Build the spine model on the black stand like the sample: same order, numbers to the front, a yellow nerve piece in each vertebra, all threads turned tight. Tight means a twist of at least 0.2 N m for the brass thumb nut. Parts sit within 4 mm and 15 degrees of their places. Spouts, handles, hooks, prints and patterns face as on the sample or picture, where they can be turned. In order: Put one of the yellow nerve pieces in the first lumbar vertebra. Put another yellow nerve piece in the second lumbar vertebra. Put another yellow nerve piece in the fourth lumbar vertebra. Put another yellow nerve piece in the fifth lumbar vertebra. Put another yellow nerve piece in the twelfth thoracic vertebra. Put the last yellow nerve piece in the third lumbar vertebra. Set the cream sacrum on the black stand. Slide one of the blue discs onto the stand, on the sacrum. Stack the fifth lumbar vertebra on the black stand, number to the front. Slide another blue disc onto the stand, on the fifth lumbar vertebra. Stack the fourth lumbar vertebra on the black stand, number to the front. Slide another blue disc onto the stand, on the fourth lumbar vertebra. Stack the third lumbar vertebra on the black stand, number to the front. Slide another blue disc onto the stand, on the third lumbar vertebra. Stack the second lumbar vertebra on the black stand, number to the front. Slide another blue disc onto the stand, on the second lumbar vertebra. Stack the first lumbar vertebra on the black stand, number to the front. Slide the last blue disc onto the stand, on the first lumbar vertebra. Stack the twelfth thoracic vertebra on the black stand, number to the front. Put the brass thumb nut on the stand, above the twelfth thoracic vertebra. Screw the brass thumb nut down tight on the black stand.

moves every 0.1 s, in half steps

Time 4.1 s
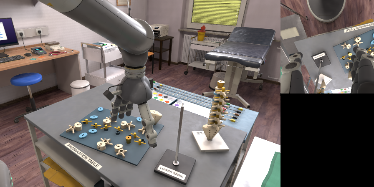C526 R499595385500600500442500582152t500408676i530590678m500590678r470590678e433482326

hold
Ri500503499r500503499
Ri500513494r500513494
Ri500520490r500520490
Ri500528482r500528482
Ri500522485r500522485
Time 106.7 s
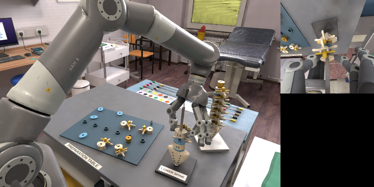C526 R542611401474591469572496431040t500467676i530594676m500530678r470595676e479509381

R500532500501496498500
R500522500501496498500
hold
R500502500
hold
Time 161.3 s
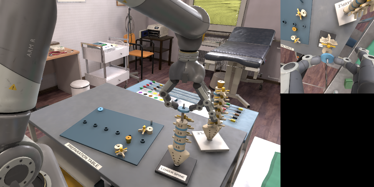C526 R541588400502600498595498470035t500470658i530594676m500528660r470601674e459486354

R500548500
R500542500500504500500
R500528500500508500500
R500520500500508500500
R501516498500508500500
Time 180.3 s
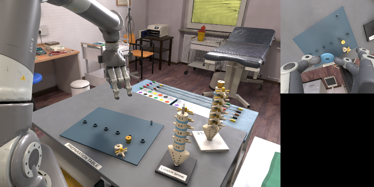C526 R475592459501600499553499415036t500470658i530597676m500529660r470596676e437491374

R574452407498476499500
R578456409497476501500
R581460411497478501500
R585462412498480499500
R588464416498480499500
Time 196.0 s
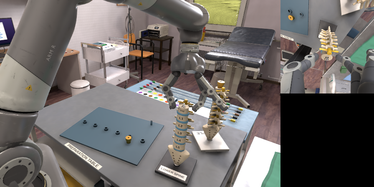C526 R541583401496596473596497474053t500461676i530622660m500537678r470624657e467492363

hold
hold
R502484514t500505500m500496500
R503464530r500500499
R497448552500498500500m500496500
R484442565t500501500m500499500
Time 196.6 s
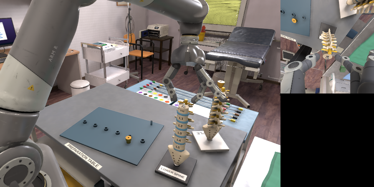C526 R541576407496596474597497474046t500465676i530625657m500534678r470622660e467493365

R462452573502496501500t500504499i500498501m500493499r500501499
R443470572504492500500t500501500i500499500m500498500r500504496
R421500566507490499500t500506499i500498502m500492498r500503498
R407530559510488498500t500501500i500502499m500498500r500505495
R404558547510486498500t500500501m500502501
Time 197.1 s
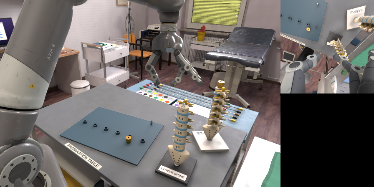C526 R524572426499598478598497482036t500468675i530624658m500527677r470621660e460491368

R408580538512486497500t500498501
R416596530514484498500i500501499m500503501
R424604523514484498500
R431610518513484500500
R439616515513484500500
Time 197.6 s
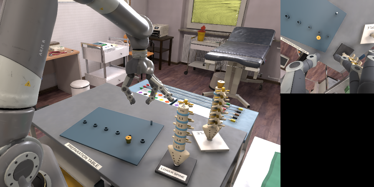C526 R502599434503599489600497496041t500467676i530623658m500531678r470624657e453488365

R448622510513484500500
R456624508513486500500
R468620507512488499500
R479612503509490500500
R488588501506494501500
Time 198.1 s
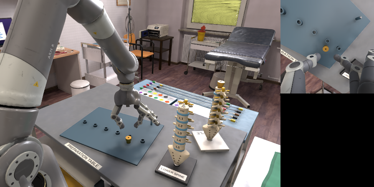C526 R491632437504600499600496509041t500467676i530623658m500531678r470624657e455494374

R498558499504498500500
R501528498
R501508498
hold
hold
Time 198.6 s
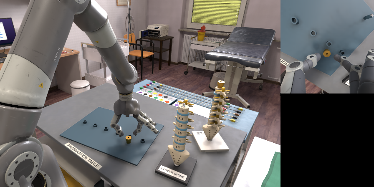C526 R490639437504600500599496510041t500467676i530623658m500531678r470624657e457496378

hold
hold
R500516500
R500530500
R500532500
R501526498t500505500m500496500
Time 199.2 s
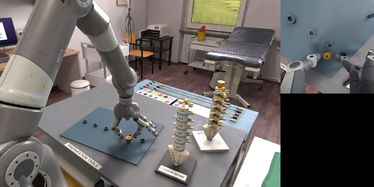C526 R490644437504600500599496510041t500467676i530623658m500531678r470624657e459499381

R501516498t500512500m500488500
R500508500t500502500i500501499m500498500
Rt500505498i500499500m500493498r500498502
Rt500501500i500501498m500495500r500501500
Rt500504499i500502498m500495499r500500501
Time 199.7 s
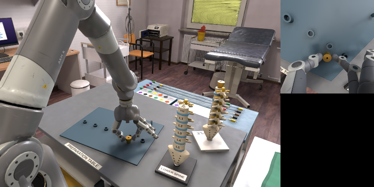C526 R490647437504600501599496510026t500473675i530620661m500523677r470624657e459500382

Rt500506499i500502499m500493498r500495504
R500496500t500508498i500497502m500489496r500493506
R500480500i500493505r500490508
R501456498t500508498i500492506r500493505
R504426495500498500500i500492506r500495504
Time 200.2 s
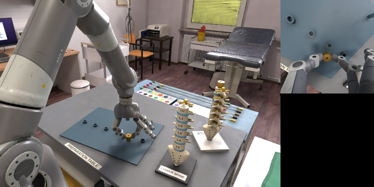C526 R490642437504600501599496510023t500475676i530615665m500521677r470611668e458498379

R510400494500494500500i500492505r500498501
R517384488500490500500i500492505
R525380481500488500500i500492505
R537382474498488499500i500492505r500496503
R545386466497486501500r500494504
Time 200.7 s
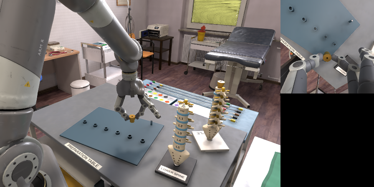C526 R496612433505600502598495518023t500475676i530603673m500521677r470608670e452486361

R554390462499486502500
R560394458500484500500r500501499
R567402453498484499500r500501499
R574410449497486501500
R578416445497486501500r500497501
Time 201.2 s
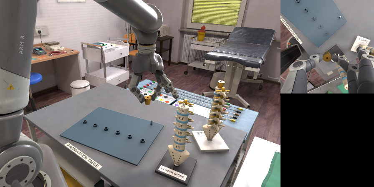C526 R513584421504600502595496532023t500476676i530599675m500521677r470605672e450482348

R582424442498486499500
R586434437500488500500r500496502
R588448438499488502500r500495502
R580472446497492501500
R563494457498494499500r500495502
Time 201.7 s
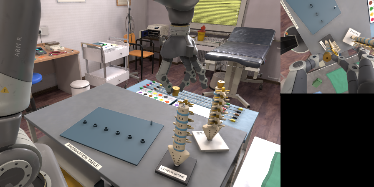C526 R535568404503600502590496543023t500476676i530599675m500521677r470598675e455482345

R537514474
R518524486
R507516495
hold
hold
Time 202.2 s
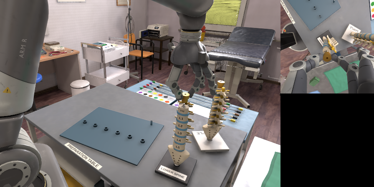C526 R541572400503600502590496544023t500476676i530599675m500521677r470596676e458483346

hold
R499508502
R497514501
R498514499
R500512500
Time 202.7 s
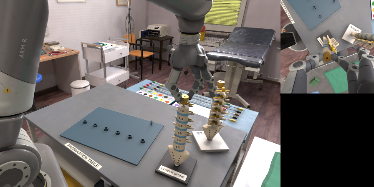C526 R541574400503600502590496544023t500476676i530599675m500521677r470596676e458483346

R500510500
R500510500
R500506500500514500500
R498502499500528500500
R498502499500540500500
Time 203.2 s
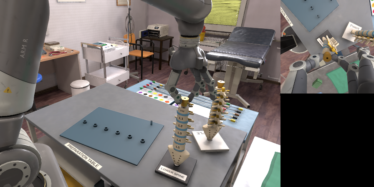C526 R541576401504600502594496535023t500476676i530599675m500522677r470596676e458483346

R500502500500550500500
R500502500500564500500
R500502500499576502500
R500502500499584502500
R500502500500586500500
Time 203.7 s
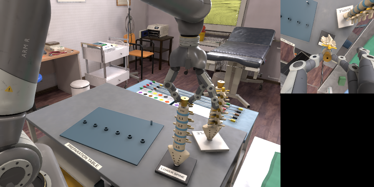C526 R541576401503600499596496473023t500476676i530599675m500522677r470596676e458484349

R500500500500584500500
R500502500500584500500
R500502500500584500500
R500500500500584500500
R500502500502584501500
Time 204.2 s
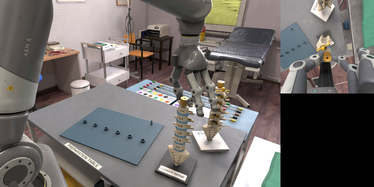C526 R541576401502600497547496412023t500476676i530599675m500522677r470596676e458485352

R500502500500578500500
R500500500500548500500
hold
hold
hold
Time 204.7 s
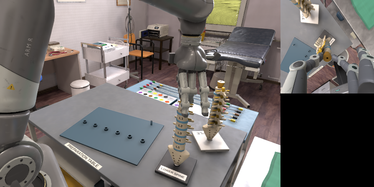C526 R541576401500600497511497401023t500476676i530599675m500522677r470596676e458485353

R498502499t500503499m500494499
Rt500499500m500499500
Rt500498500m500502500
R500502500t500497500m500503500
Rt500497500m500503500
hold
Rt500498500i500507496r500508496
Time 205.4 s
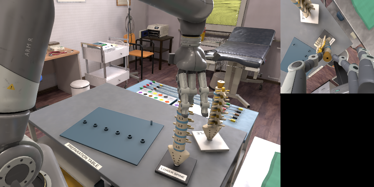C526 R541576401500600497511497401030t500472676i530599675m500525678r470596676e458485353

Ri500514491m500501500r500518490
R500498500500478500500t500499500i500515491m500501500r500520488
R500496500502440501500t500499500i500514490m500501500r500518488
R499494497504412500500i500513490m500501500r500513490
R499494497504404502500i500510492
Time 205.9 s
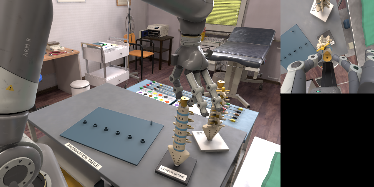C526 R541575400501600499557498418033t500471676i530620661m500527678r470621660e458484351

R498494499504402502500r500505496
R500498500501402503500i500503497
R500498500500402500500r500501499
R500500500500400500500
R500500500500398500500i500503497
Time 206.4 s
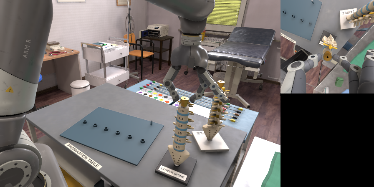C526 R541575400500600500600500499033t500471676i530621660m500527678r470622660e459484348

R500500500500400500500r500503497
R500500500500402500500
R500500500500404500500
R501500498498404499500
R501500498498404499500i500504496
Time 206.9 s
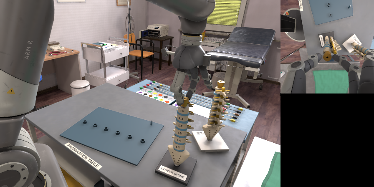C526 R541575400500600500560500580033t500471676i530622660m500527678r470622660e461484346

R500500500500404500500
R500500500500404500500r500504496
R500500500500404500500
R500498500500404500500
R500498500498404499500r500503497
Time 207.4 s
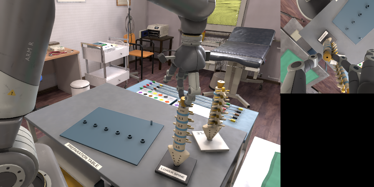C526 R541575400500600500473500596033t500471676i530622660m500527678r470622660e462484345

R500500500498404499500
R500500500500404500500t500504500i500503497m500496500
R500500500500404500500t500505500m500495500
R501500498500406500500
R500500500500434500500t500505500m500495500
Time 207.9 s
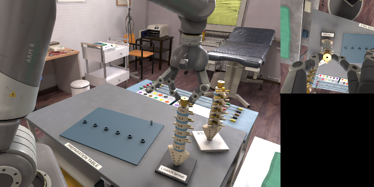C526 R541575400500600500408500539026t500474676i530621660m500523678r470621660e463484343

R499500502500472500500t500501500m500499500
Rt500505498i500502498m500492497r500502498
Rt500509497i500498501m500486495r500498502
R500500500500502500500t500512496i500494505m500483494r500494505
R500500500500532500500t500511496i500493505r500492506
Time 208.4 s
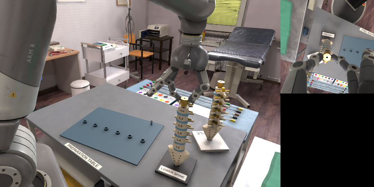C526 R541575400500600500407500537022t500476676i530615666m500521678r470617664e463484343

R500500500500572500500t500512496i500495504m500483494r500492506
R500500500500594500500i500495503r500494504
R500500500500600500500i500494504r500494504e491500514
R500500500500602500500
R500500500500600500500i500495503r500495503
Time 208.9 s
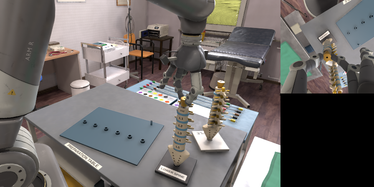C526 R541575400500600500471500596022t500476676i530607671m500521678r470607670e462484345

R500500500502600501500
R500500500500600500500i500497502r500496502
R500500500500600500500i500497502r500496502
R500500500500600500500
R501498498500600500500i500499500r500496502
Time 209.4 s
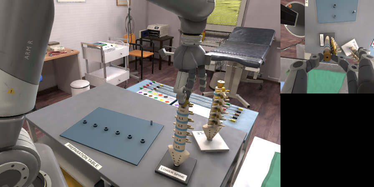C526 R541575401500600500562500579022t500476676i530602674m500521678r470602673e461484347

R501500498500602500500
R498500499502600501500
R499500497502600501500i500497501r500497501
R501500498500600500500
R498500499500600500500i500496502r500497501
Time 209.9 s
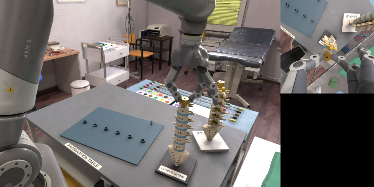C526 R541575401500600500600500494022t500476676i530599674m500521678r470597675e459484349

R498500499500602500500i500496502r500497501
R498498499500600500500
R498500499500600500500
R498500499502600501500
R498498499502600501500i500498501
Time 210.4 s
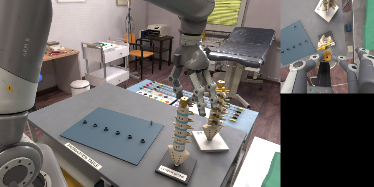C526 R541575400500600500552500415022t500476676i530596676m500521678r470595676e458484351

R498500499500600500500
R498500499500600500500
R498498499502600501500
R498498499502602501500
R498500499500600500500
